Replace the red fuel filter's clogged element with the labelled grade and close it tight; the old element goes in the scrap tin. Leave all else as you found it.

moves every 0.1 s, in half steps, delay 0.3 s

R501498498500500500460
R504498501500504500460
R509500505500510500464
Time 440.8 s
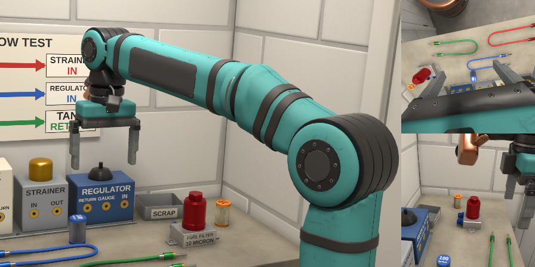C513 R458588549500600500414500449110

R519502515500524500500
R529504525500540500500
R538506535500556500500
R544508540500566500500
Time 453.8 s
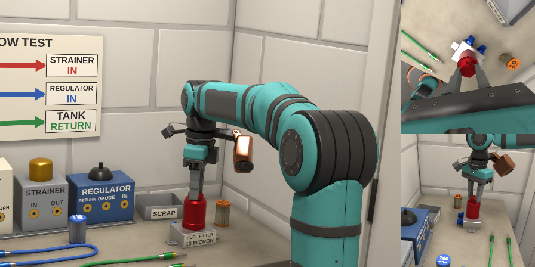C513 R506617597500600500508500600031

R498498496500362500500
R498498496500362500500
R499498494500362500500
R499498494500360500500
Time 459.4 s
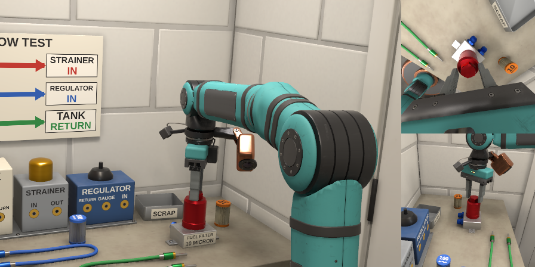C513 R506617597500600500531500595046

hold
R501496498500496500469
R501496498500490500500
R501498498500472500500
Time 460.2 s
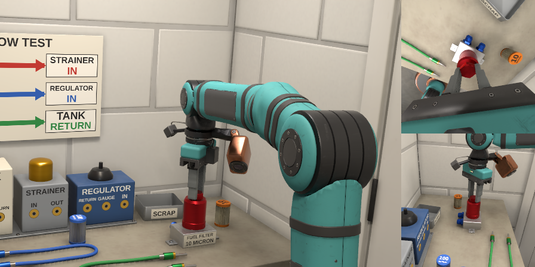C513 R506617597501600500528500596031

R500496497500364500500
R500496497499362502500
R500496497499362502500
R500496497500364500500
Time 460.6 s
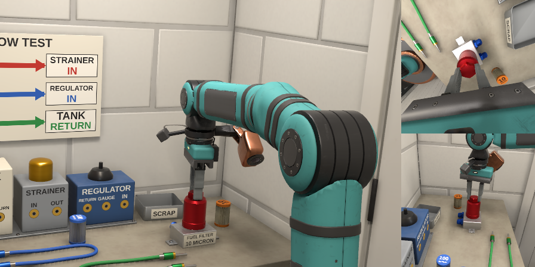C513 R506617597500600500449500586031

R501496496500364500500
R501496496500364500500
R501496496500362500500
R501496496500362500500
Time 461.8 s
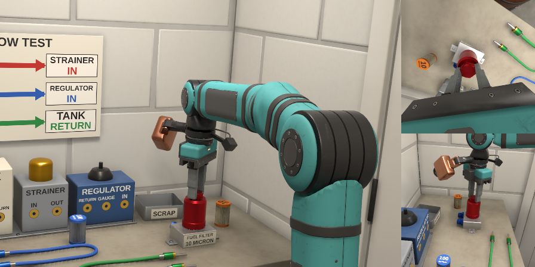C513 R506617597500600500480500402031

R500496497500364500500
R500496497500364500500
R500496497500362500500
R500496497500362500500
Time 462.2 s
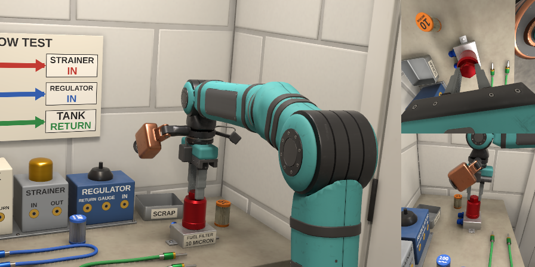C513 R506617597500600500559500419031

R500496497500370500500
R500496497500410500500
R500496497500454500500
hold
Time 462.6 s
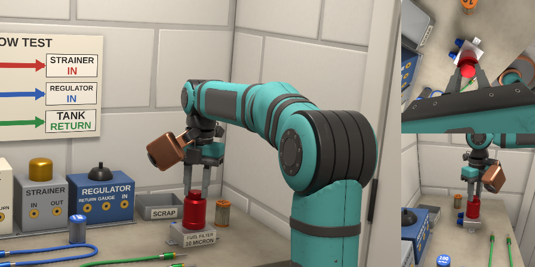C513 R506617597500600500599500489031

hold
hold
R500496497500504500515
R500496497500510500500
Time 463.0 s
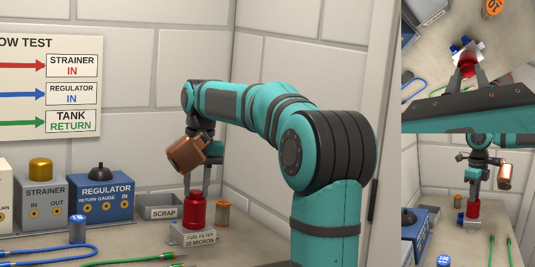C513 R506617597500600500600500509031

R500496497500528500500
R500498497500548500500
R501498498500582500500
R501498498500610500500
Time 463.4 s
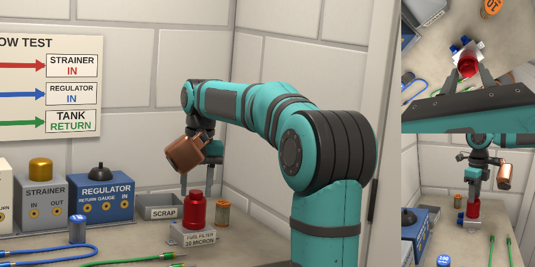C513 R506616597500600500600500503046

R501498498500630500500
R500498497500636500500
R500498497502636501500
R500498497503636500500
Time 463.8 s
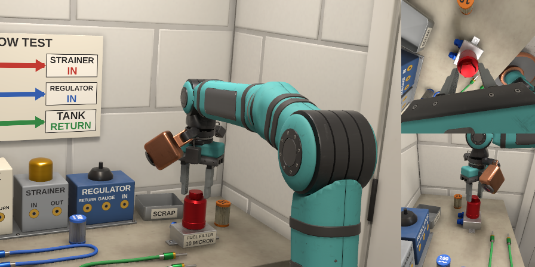C513 R506617597500600499585499447046

R501496498501636498500
R500498497500638500500
R500498497500638500500
R500498497502638501500
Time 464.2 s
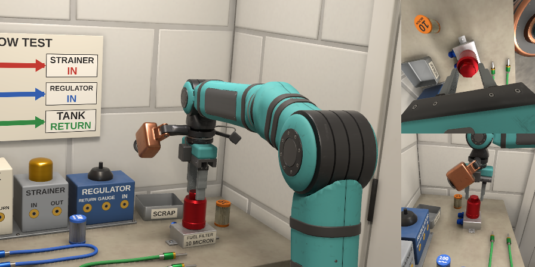C513 R506616597500600500518500402046

R501496498503636500500
R501498498501636498500
R501498498500636500500
R500498497500638500500
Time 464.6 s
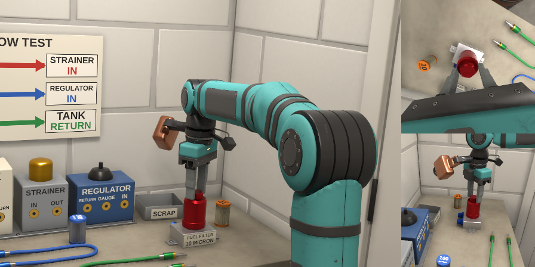C513 R506616597500600500431500428046

R500498497500638500500
R500498497501636498500
R500498497501636498500
R500498497500636500500
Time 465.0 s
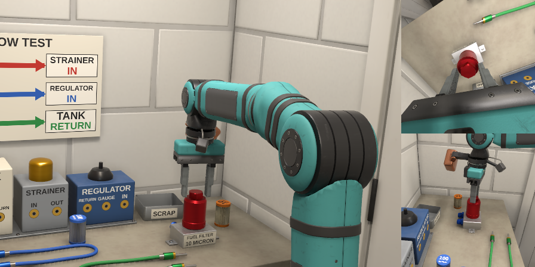C513 R506617597499600500400499493046

R500498497500638500500
R501498498498638499500
R501498498498636499500
R501498498498636499500
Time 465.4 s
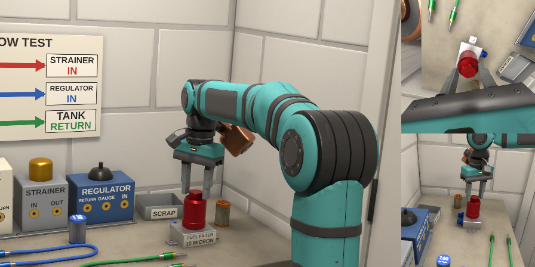C513 R506617597499600501428499569046

R500498497500636500500
R500498497500630500500
R500498497500590500500
R501498498500546500500
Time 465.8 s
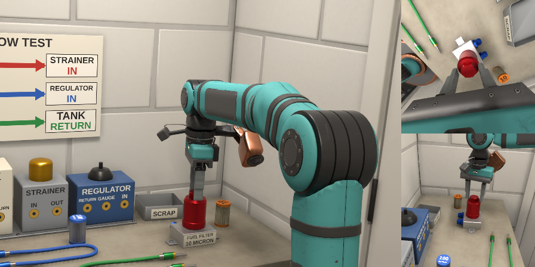C513 R506617597500600500502500600046

hold
hold
hold
R500496497500496500469
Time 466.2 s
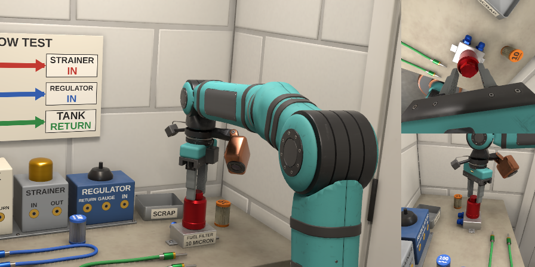C513 R506617597500600500542500591046

R500496497500490500500
R500496497500472500500
R500498497500450500500
R500496497500418500500
R500496497500390500500
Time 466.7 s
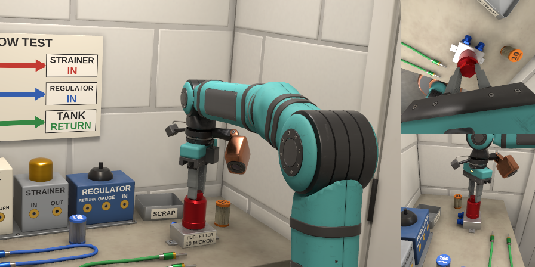C513 R506617597500600500538500592031

R500496497500370500500
R500496497500364500500
R498496496500362500500
R498496496500362500500
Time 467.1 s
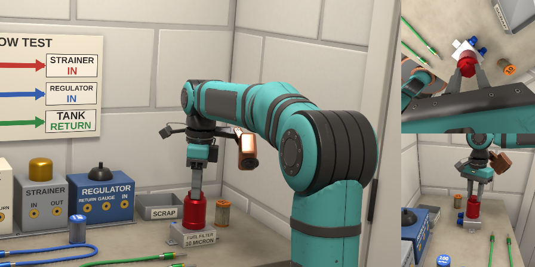C513 R506617597500600500488500599031

R498496496500362500500
R499496494500362500500
R499496494500362500500
R501496496500362500500
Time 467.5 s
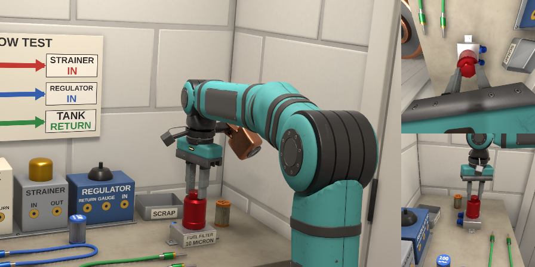C513 R506617597500600500418500558031

R501496496500362500500
R501496496500362500500
R501496496500362500500
R501496496500362500500
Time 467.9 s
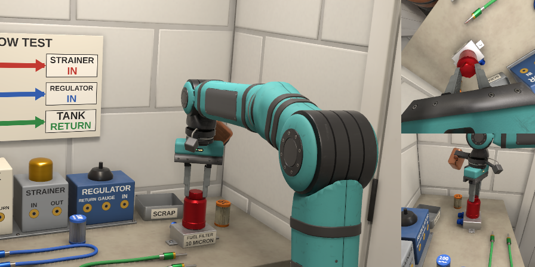C513 R506617597500600500402500478031

R501496496500362500500
R501496496500362500500
R501496496500362500500
R501496496500362500500
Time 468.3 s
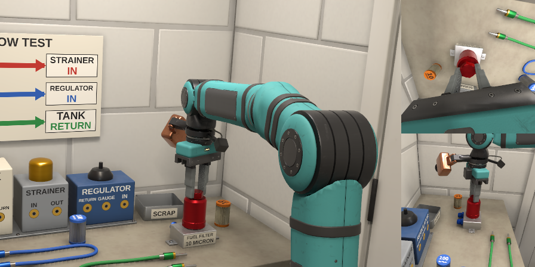C513 R505617597500600500451500413031

R501496496500362500500
R501496496500362500500
R502496497500362500500
R501496498500362500500
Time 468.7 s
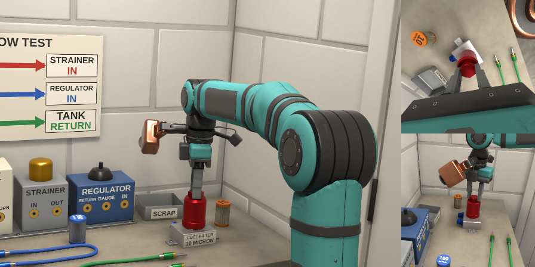C513 R505616597500600500532500405031

R501496498500362500500
R500496497500370500500
R500496497500410500500
R500496497500454500500
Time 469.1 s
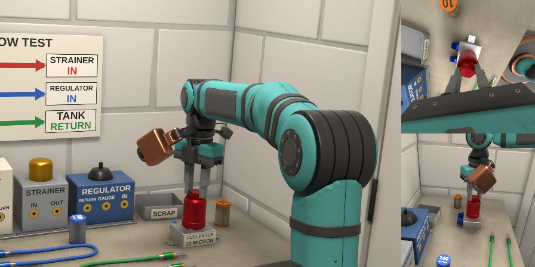C513 R506616597500600500595500470031

hold
hold
hold
R500496497500504500515
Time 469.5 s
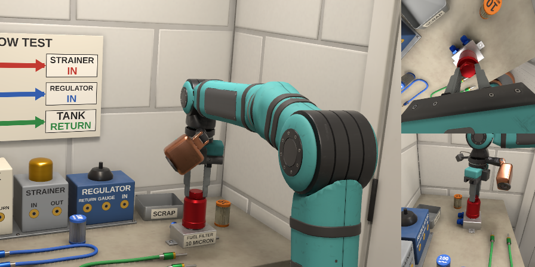C513 R506616597500600500600500509031

R500496497500510500500
R500496497500528500500
R501498498500548500500
R501498498500582500500
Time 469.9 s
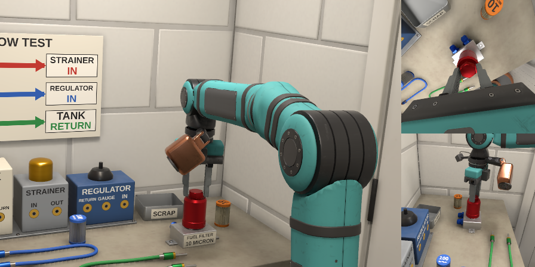C513 R506616597500600500600500507046

R501498498500610500500
R500496497502630501500
R500498497502636501500
R500498497502638501500
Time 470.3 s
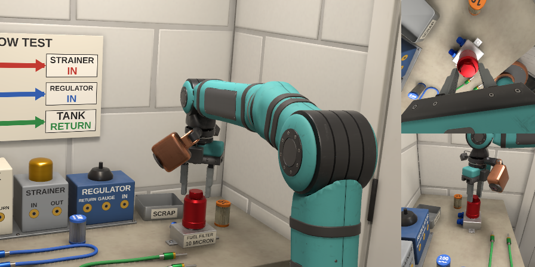C513 R506616597500600499594499465046

R501498498500636500500
R501498498500636500500
R501498498500636500500
R500498497502638501500
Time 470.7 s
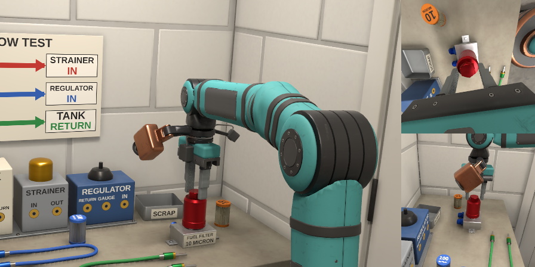C513 R506616597500600500537500407046

R500496497503638500500
R500496497501638498500
R500498497500636500500
R500498500500636500500
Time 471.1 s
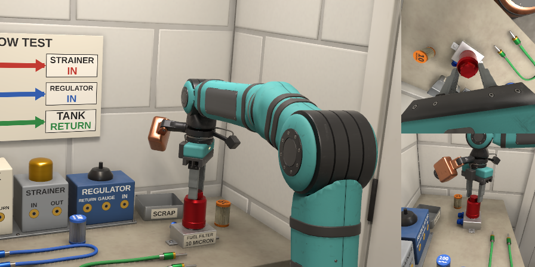C513 R506616597500600500456500410046

R501498498500636500500
R501498498501636498500
R500498497501638498500
R500498497501638498500
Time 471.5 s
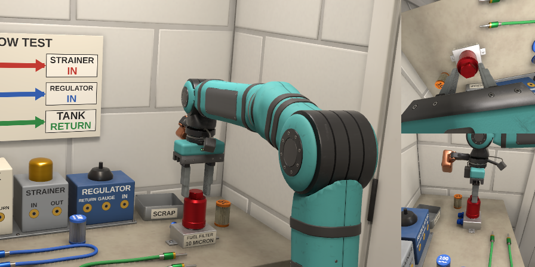C513 R506616597499600500404499472046

R500498497500638500500
R500498497500636500500
R500498497500636500500
R500498497498636499500
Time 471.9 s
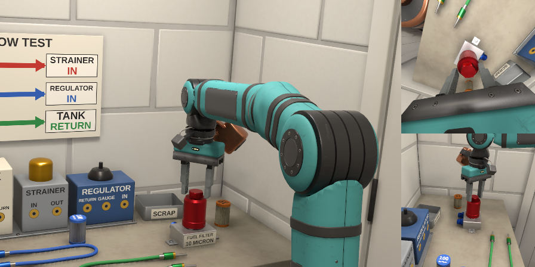C513 R506616597500600501415500553046

R501498498498636499500
R501498498500636500500
R501498498500630500500
R500498497500592500500
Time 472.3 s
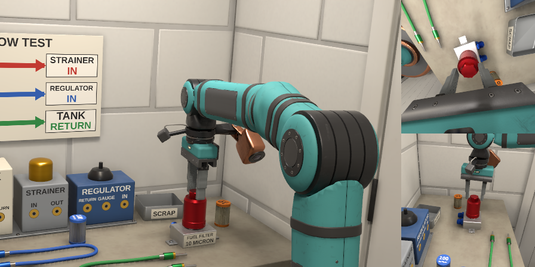C513 R506616597500600500482500598046

hold
hold
hold
hold
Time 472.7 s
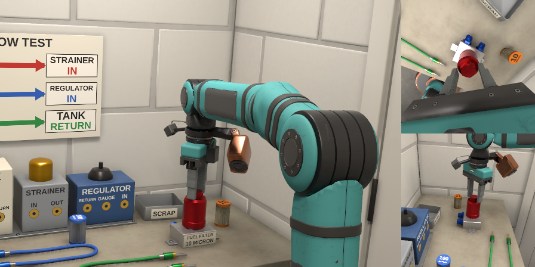C513 R506616597501600500541500591046

R501496498500498500469
hold
R500496497500494500500
R500498497500488500500
R500496497500472500500
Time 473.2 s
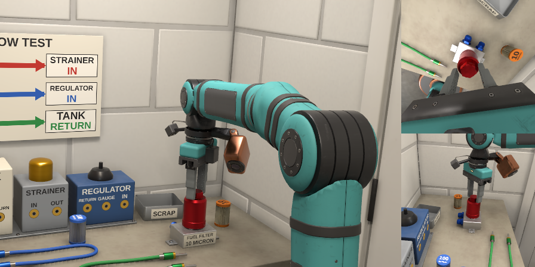C513 R506616597501600500541500591032

R500496497500452500500
R500496497500420500500
R500496497500392500500
R500496497500376500500
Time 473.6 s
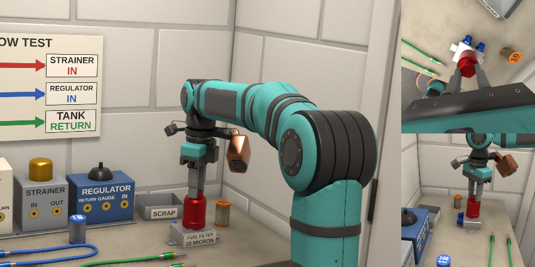C513 R506616597501600500531500595031

R500496497500370500500
R500496497500370500500
R500496497500370500500
R500494497500370500500
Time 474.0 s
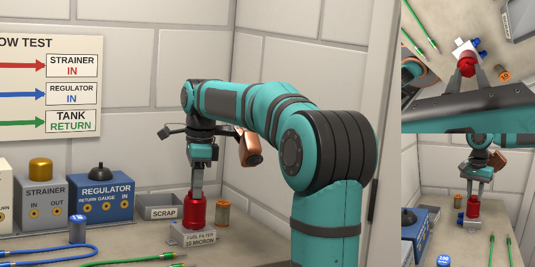C513 R506616597500600500468500595031

R499494494500368500500
R499494494500368500500
R501494496500368500500
R501494496500370500500
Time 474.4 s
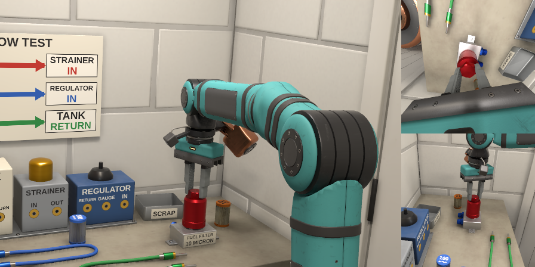C513 R506616597500600501410500544031

R501494496500370500500
R501494496500370500500
R501494496500368500500
R501492496500368500500
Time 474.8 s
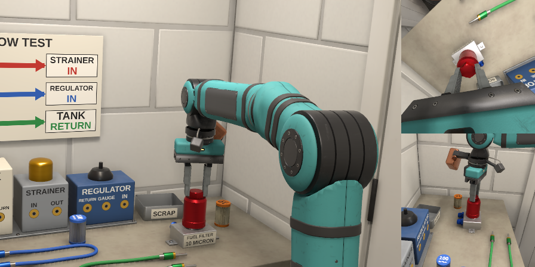C513 R506616597500600500406500466031

R501492496500368500500
R501492496500370500500
R501492496500370500500
R501492496500370500500
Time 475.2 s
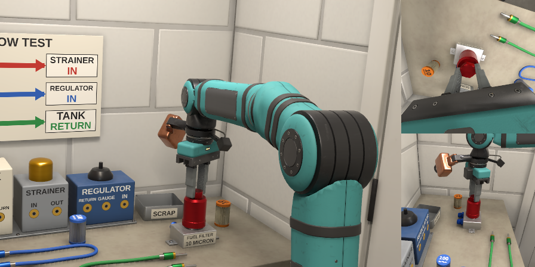C513 R505616597499600500459500409031

R501492496500376500500
R501492496500412500500
hold
R501494498500486500500
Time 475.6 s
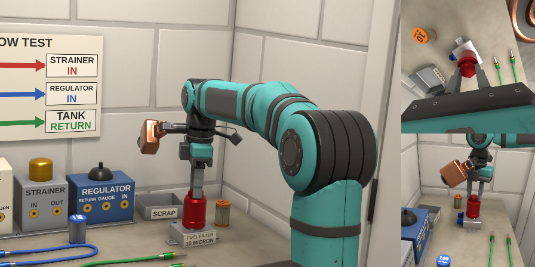C513 R505616597500600500536500407031

hold
hold
R500484497
R500468497500502500500
